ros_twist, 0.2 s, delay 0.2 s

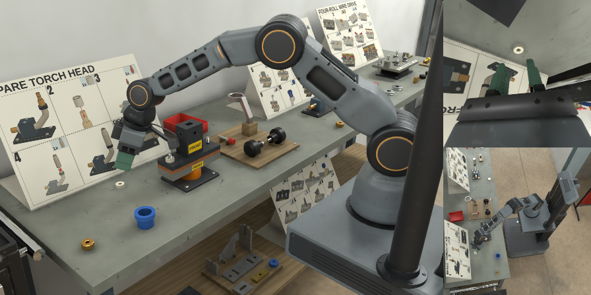R 597 307 71, 24 26 -93, -74 67 0, 35. Base. Camera -273 878 616, 61 -65 -45, -73 -69 1

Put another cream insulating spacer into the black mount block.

twist: {linear: {x: 0.020, y: 0.045, z: -0.081}, angular: {x: 0.00, y: -0.04, z: 0.00}}
gripper: {position: 0.035}
cmd_vel: {linear: {x: 0.000, y: 0.000}, angular: {z: 0.00}}
